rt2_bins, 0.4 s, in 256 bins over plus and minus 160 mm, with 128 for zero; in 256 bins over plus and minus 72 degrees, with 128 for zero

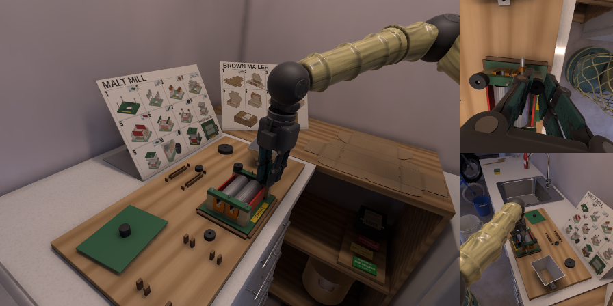R 662 -197 1015, 0 0 -100, -97 22 0, 20. Base. Camera 519 312 1363, 40 -77 -50, -86 -50 9

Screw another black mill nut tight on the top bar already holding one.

0 129 128 128 128 128 47 255 128 128 128
